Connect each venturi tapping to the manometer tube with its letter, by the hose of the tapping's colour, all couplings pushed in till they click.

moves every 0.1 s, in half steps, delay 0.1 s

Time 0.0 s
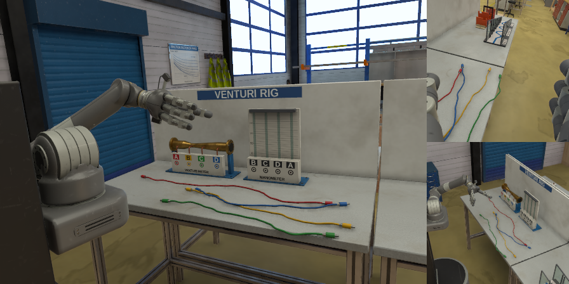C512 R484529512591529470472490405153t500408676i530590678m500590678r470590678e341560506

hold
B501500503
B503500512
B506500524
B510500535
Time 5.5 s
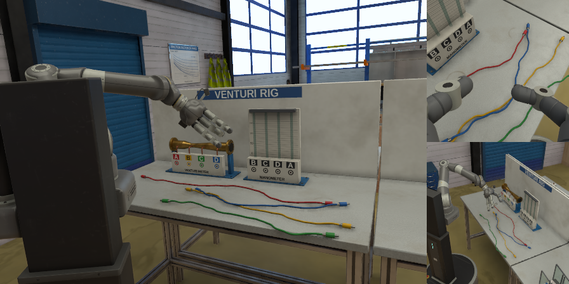C512 R508555548574567505508499400045t500459667i530624657m500526660r470624657e360492541

R596538476499512512500t500510491
R599540475498512513500t500508496
R598540477500512514500t500506499
R596542476501512513500t500505501
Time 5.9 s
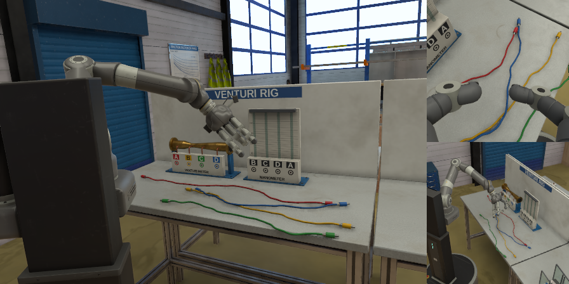C512 R529564542566575498498499400032t500469657i530624657m500524660r470624657e388489551

R594544474499512512500
R595546477498512513500t500504499i500499501m500496498r500499500
R595548477500512514500t500502500i500500499m500499500r500500499
R593550476500512514500t500502499i500499501m500496498r500499501
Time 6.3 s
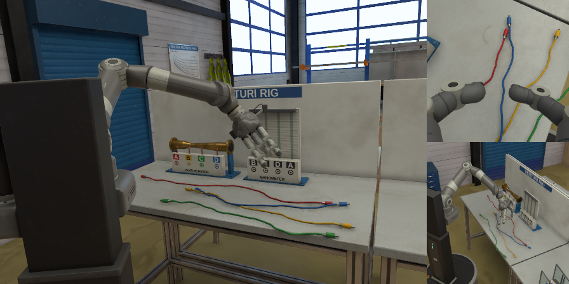C512 R550574536558581491489497401026t500473657i530624658m500522659r470623658e415495557

R591552477499512516500t500499501i500501499m500501501r500502499
R589556478499514516500t500501500i500504496
R588562477499512512500i500503497m500502501
R582568478500508507500
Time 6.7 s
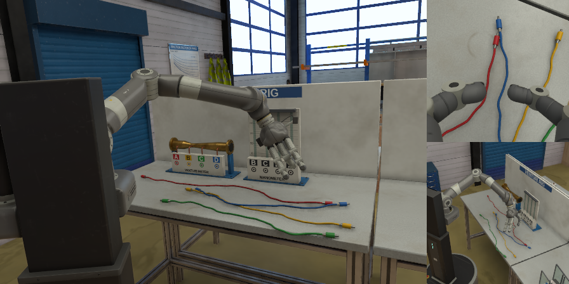C512 R570586530547587485479494402026t500474658i530623659m500523660r470624658e442507556

R571568480i500503497
R558570486502500501500e564554483
R537562491
R519550496
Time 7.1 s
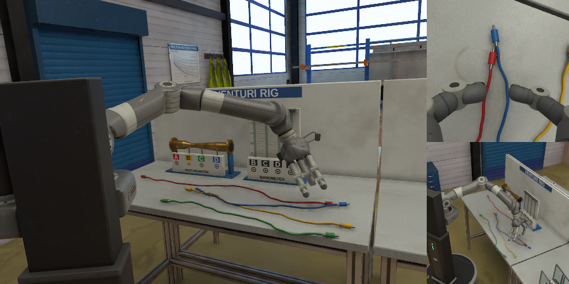C512 R583601527544588484477494403026t500474658i530622659m500523660r470624658e457518552

R506530502
R500512500
hold
hold
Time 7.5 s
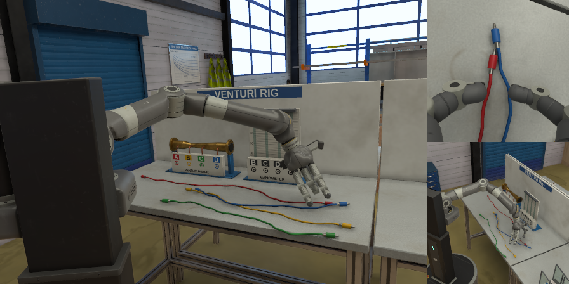C512 R584605526545588485478494403026t500474658i530622659m500523660r470624658e458520552

R502500501
R513506502497506501500
R526514501497510501500
R538522501497512501500
R540528498497514501500
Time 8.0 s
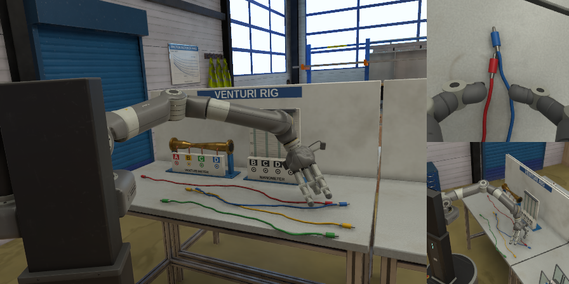C512 R588607527543588481473493404026t500474658i530622659m500523660r470624658e463527550

R531534497
R522536496500504500500
R512530496
R506524502
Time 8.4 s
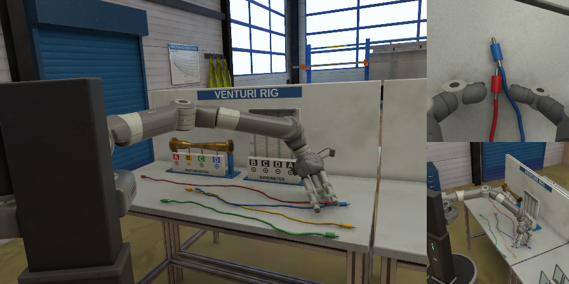C512 R594615526541588477467491406026t500474658i530622659m500523660r470624658e469535546

R504514515
R510504528
R513498538
R513500538
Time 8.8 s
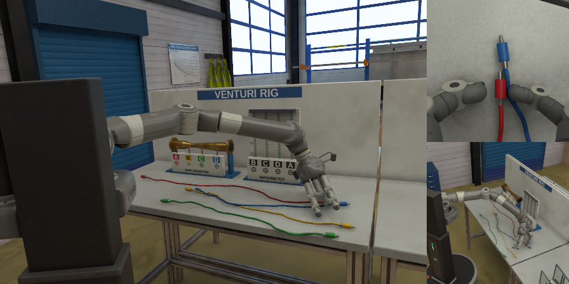C512 R596617530542588477467491406026t500474658i530622659m500523660r470624658e471538545

R511500534
R509496526
R503478514
R494464506
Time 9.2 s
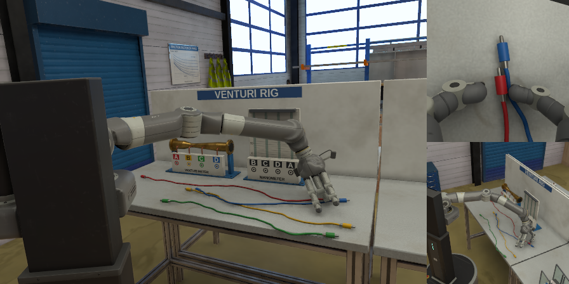C512 R598617537541588477467491406026t500474658i530622659m500523660r470624658e472539544

R476464503503500499500e468474522
R460474502504500498500e457478536
R460482502e457478531
R467488502
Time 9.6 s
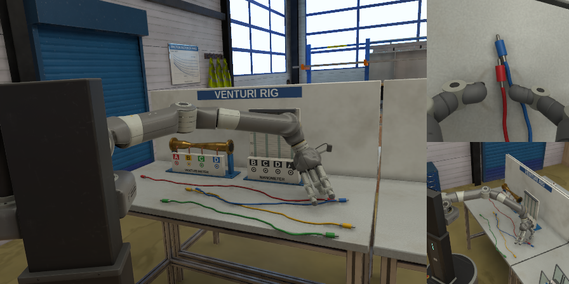C512 R592609537543588479467494406026t500474658i530622659m500523660r470624658e464533550

R481496499
hold
R500500500502500501500
hold
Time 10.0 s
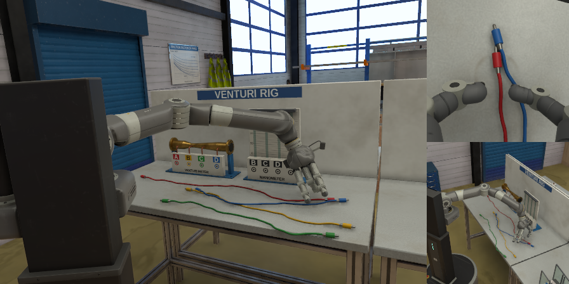C512 R589609538543588479467494406026t500474658i530622659m500523660r470624658e462531551

hold
R516506494497490501500
R532514485496482499500
R542524480497480501500
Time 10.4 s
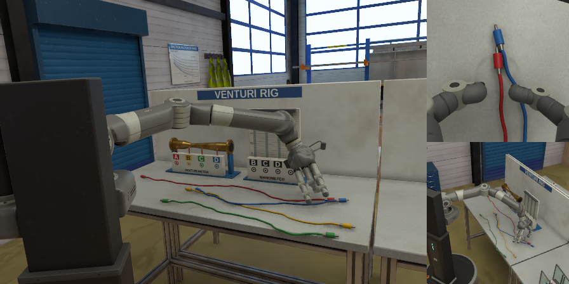C512 R591609537543588481472493404026t500474658i530622659m500523660r470624658e465532549

R540530484499482502500
R528530490498490499500
R513528499
R507516512
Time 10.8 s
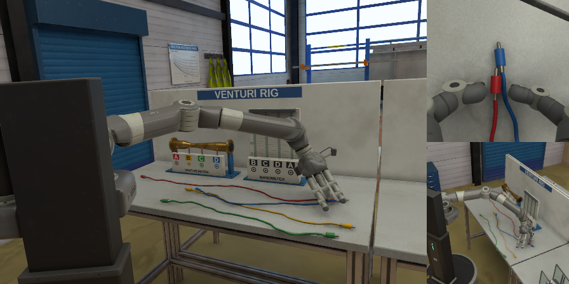C512 R599616534545588484481491402026t500474658i530622659m500523660r470624658e471535544

R504504522
R504500529
R506500533
R505500532
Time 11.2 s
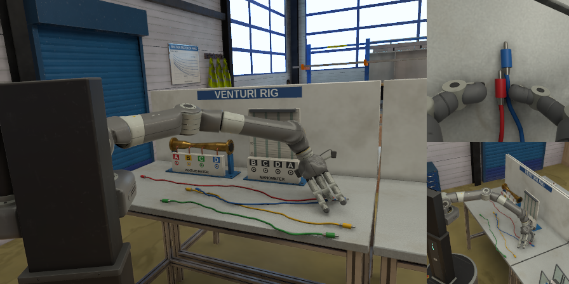C512 R600617539545588484481491402026t500474658i530622659m500523660r470624658e472538544

R504500529
R505498525
R504496519
R500480510
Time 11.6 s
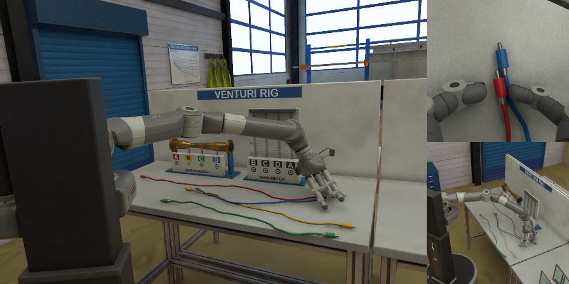C512 R601617545545588483481491402026t500474658i530622659m500523660r470624658e474540542

R493464503502498501500
R477464499503498499500
R460474495503500499500e454474536
R458482498503500499500e456474533
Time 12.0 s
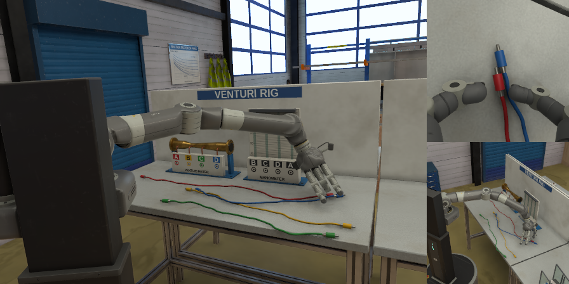C512 R598611546545588485482493402026t500474658i530622659m500523660r470624658e468533547

R468488498e468480522
R482494498
hold
hold
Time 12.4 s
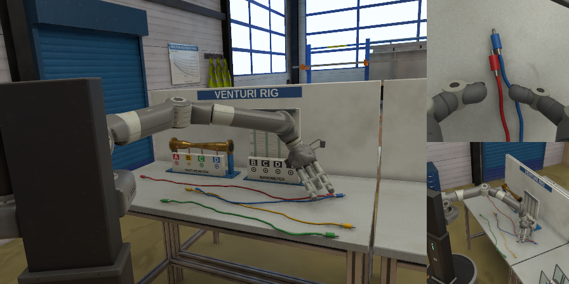C512 R592609545546588486482494402026t500474658i530622659m500523660r470624658e463531550

hold
R509502497500492500500
R519506496500484500500
R528512495497478501500
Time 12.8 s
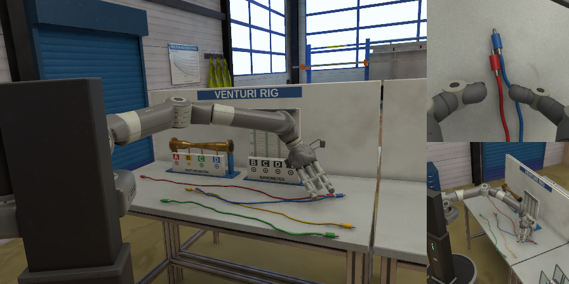C512 R593609545546588488486493401026t500474658i530622659m500523660r470624658e465530549

R532516495497474501500
R531522497498476499500
R527526496500484500500
R517528500500492500500
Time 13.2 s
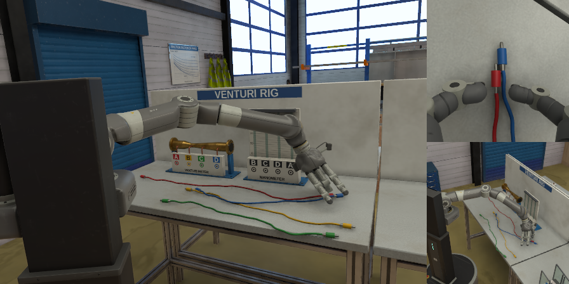C512 R600614544547588494504491400026t500474658i530622659m500523660r470624658e472531543

R508522503
R500512514
R498504525
R496500534
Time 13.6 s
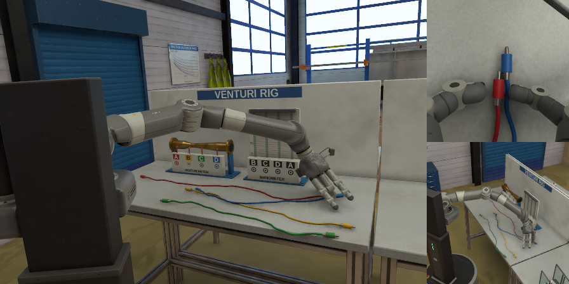C512 R602617546548588495506491401026t500474658i530622659m500523660r470624658e473534543

R497500537
R499498538
R499500533
R498500528
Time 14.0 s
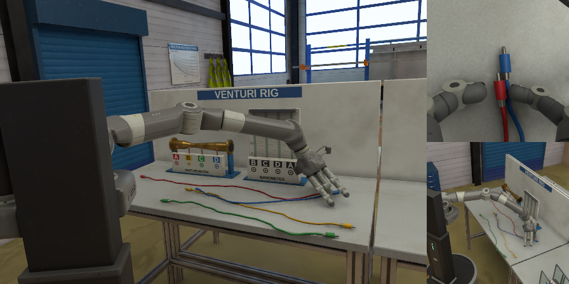C512 R601617554548588495505491401026t500474658i530622659m500523660r470624658e473536543

R497496522
R495480514
R493464503
R478462490503500499500
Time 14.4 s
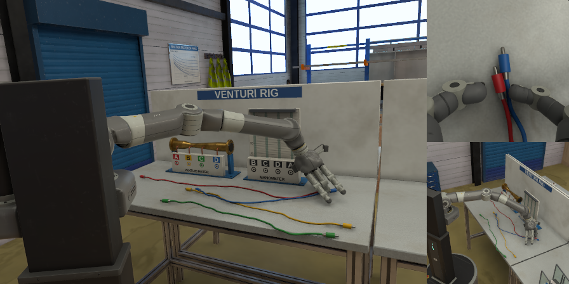C512 R601615558548588495505491401026t500474658i530622659m500523660r470624658e472534544

R463474483e461460529
R460484488503500502500e462468525
R470488492
R483494496
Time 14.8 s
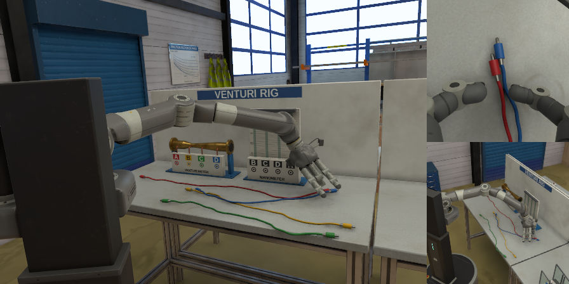C512 R593609556547588497506494400026t500474658i530622659m500523660r470624658e464527549

R496498499500500500500
hold
hold
R516500498500494500500
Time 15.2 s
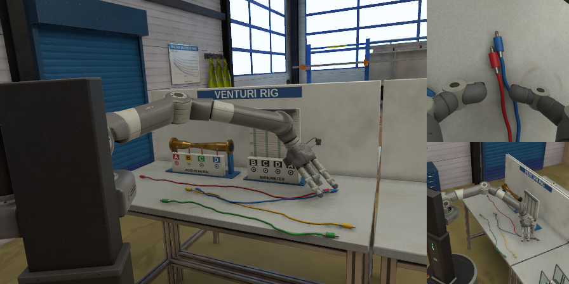C512 R592609555547588498506494400026t500474658i530622659m500523660r470624658e463526549

R532504500498490499500
R543508497497486501500
R549510499497484501500
R553508500498484499500
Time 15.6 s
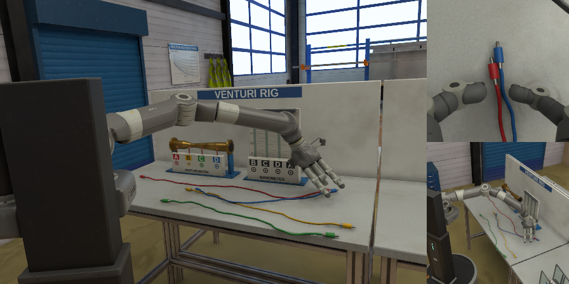C512 R600610555547588500514492401026t500474658i530622659m500523660r470624658e472529543

R552512501501484498500
R545516501501486498500
R538520501500490500500
R522522503
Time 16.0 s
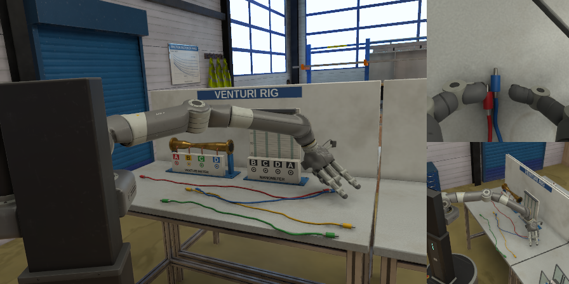C512 R610613556547588504525491403026t500474658i530622659m500523660r470624658e483536532

R510522500
R505510489501504498500
R505502472501506498500
R505500460501508498500
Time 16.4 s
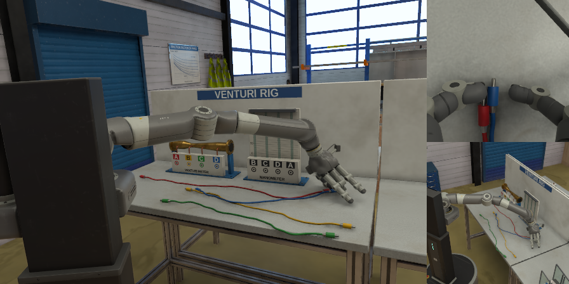C512 R613617554547588504524491403026t500474658i530622659m500523660r470624658e485538530

R506500456500510500500
R506500456500512500500
R507500457500512500500
R505498465500508500500
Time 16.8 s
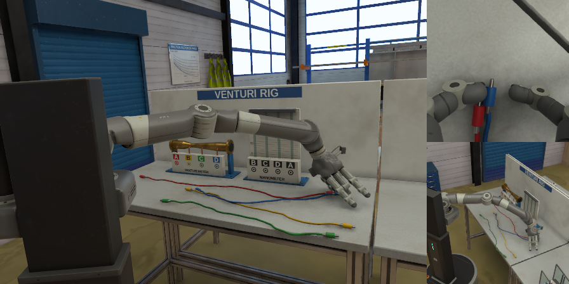C512 R614617544548588501516492402026t500474658i530622659m500523660r470624658e485537529

R501494474498506499500
R494478491500500500500e489488512
R482462509500494500500
R462464528500488500500
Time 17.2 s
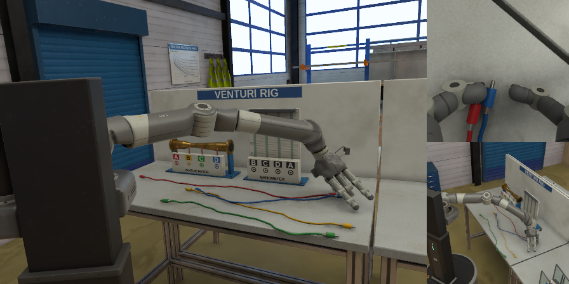C512 R614614540548588500514492401026t500474658i530622659m500523660r470624658e483533532

R441474545502484501500
R434484547502482501500
R438488542502482501500
R450492531502486501500
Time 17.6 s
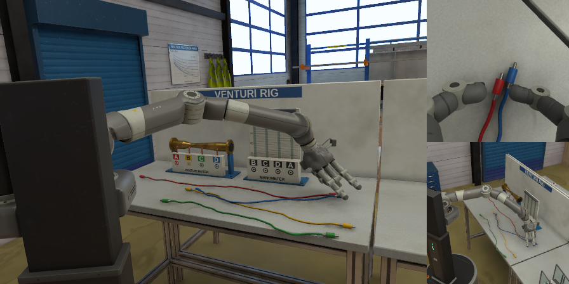C512 R601609549548588507527493404026t500474658i530622659m500523660r470624658e472521542

R464496521501490503500
R481500511499494502500
R493500503
hold
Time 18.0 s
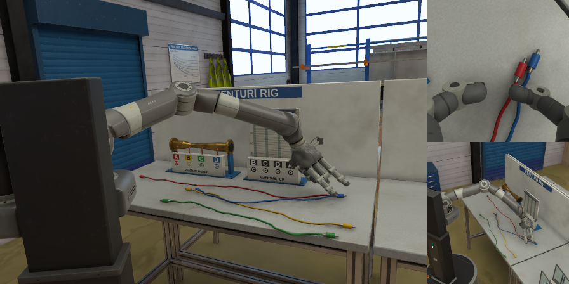C512 R595608553546588510533494406026t500474658i530622659m500523660r470624658e468517544

R501498498
hold
hold
R515504488500510500500
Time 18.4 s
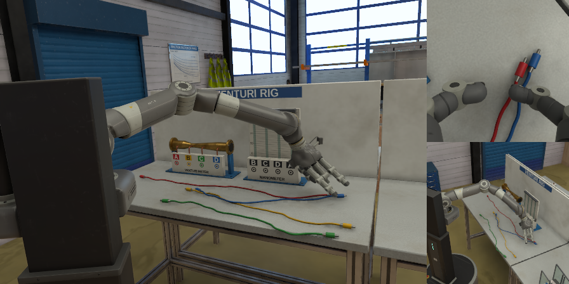C512 R595608553546588510533494406026t500474658i530622659m500523660r470624658e468517544

R533506476500520500500
R545512470500528500500
R550512466500532500500
R552514465500532500500
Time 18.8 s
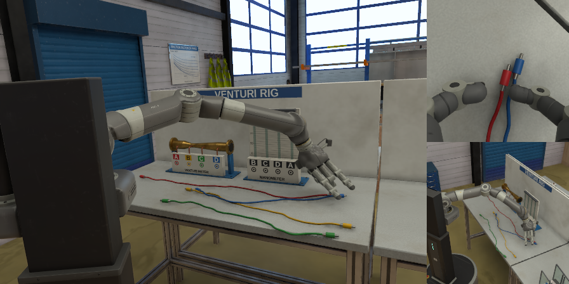C512 R604610547547588501513494401026t500474658i530622659m500523660r470624658e475527540

R551518467501530498500
R543528476501522498500
R532532485501512498500
R519528493501506498500
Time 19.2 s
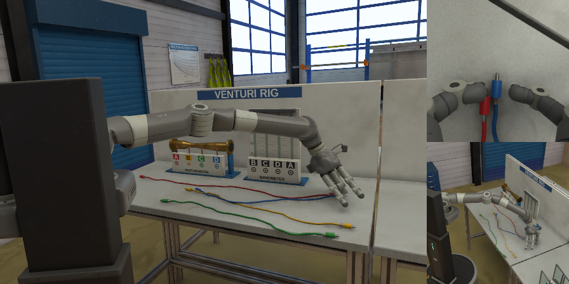C512 R613616541546588493496494400026t500474658i530622659m500523660r470624658e484539531

R506522499
R502510501
R499504502
Rr500501499
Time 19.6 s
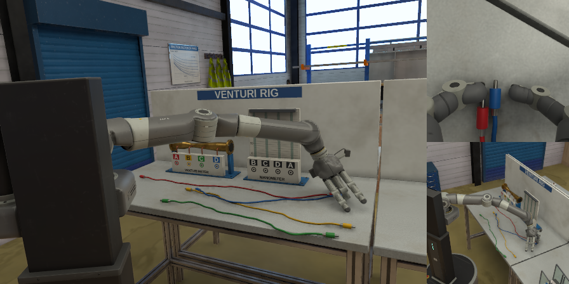C512 R614618541547588492495494400026t500474658i530622659m500523660r470624657e486541529

hold
Ri500503497m500496500r500500499
Rm500495500
R501500503m500495500
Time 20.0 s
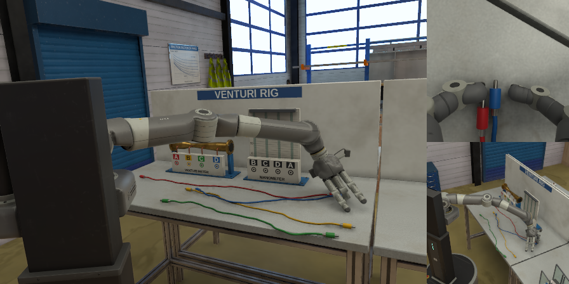C512 R614618541547588492495494400023t500474658i530622660m500521660r470623658e486541529

Ri500503497m500495500
Rm500495500
Rm500495500
Rm500495500
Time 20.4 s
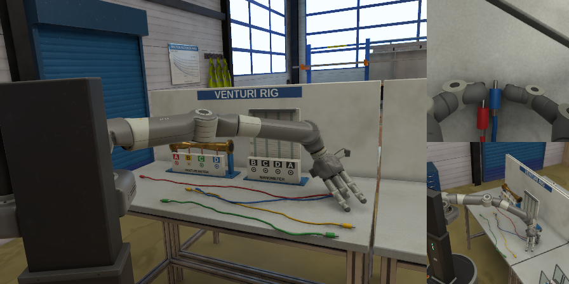C512 R614618541547588492495494400018t500475658i530621660m500515660r470623659e486541529

R501496503m500495500
R499488502m500495500
R500478500m500495500
R501470496t500502500m500499500
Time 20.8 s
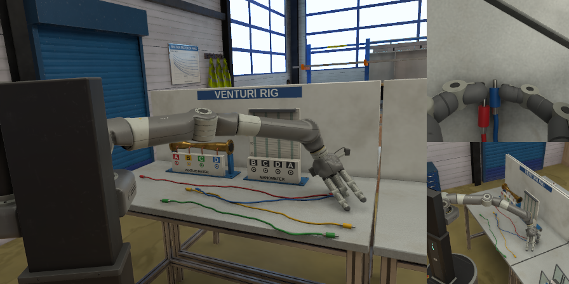C512 R614616541547588493495494400012t500475658i530621660m500510660r470620661e485539530

R502458487500502500500t500508498i500502498m500493496r500503497
R500454478t500506500i500504496m500498500r500505496
R500464461498504499500t500507500i500504496e494482508
R501482448497506501500t500505501
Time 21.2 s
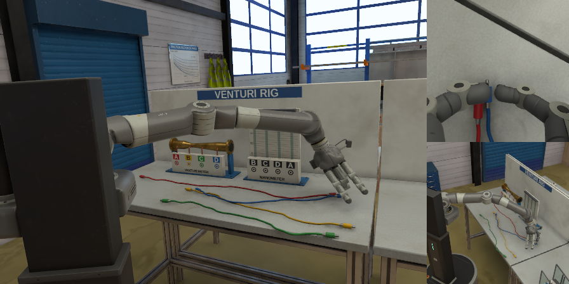C512 R614607536547588492493494400003t500480657i530620661m500506659r470621660e484534531

R501506445499506502500t500505501
R502524451500506500500t500505500r500502498
R499538466t500506500
R499544480500504500500t500506500
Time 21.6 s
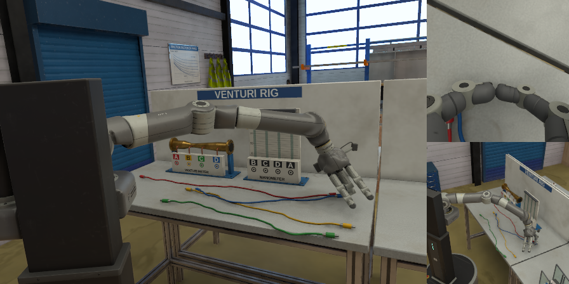C512 R614612526546588490490494401000t500486658i530620661m500507660r470623659e485535530

R500538490t500505500
R501528496t500501498m500496498r500503497
Rt500497499m500500499
R498502499t500491499m500509499
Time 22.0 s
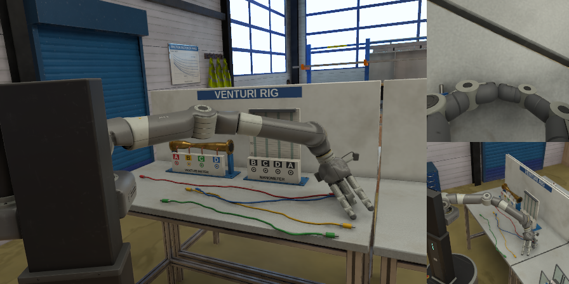C512 R614618524546588489488494401000t500487658i530620661m500508660r470622659e485538529

Rt500487501m500515500r500502498
R500500500t500489500m500515500
hold
Rm500504500r500503497
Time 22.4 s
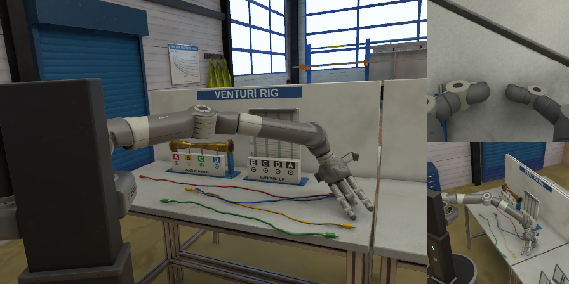C512 R614618524546588489488493401023t500476658i530620661m500522660r470622660e485538529

hold
Rr500504496
hold
Rr500505495
hold
R499496502r500505494
R494480506500498500500r500506494
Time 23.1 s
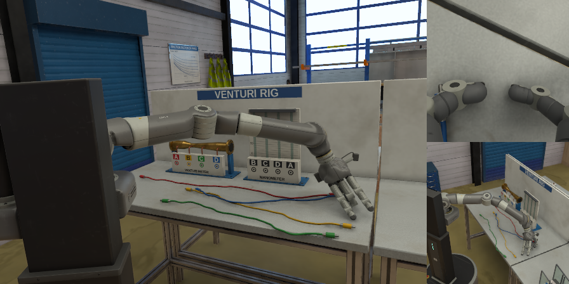C512 R614617525546588489488494401026t500474658i530620661m500523660r470622659e485538530

R487462515
R469460539500496500500r500505495
R451470559500492500500r500504497
R443478570500492500500e442476557
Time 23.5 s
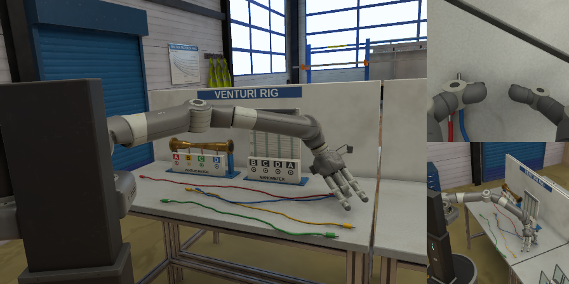C512 R608610532547588491492494400026t500474658i530620661m500523660r470624658e478530537

R442486567500494500500r500502498
R451494554500494500500r500499500
R463498538499494502500r500499501
R480498518
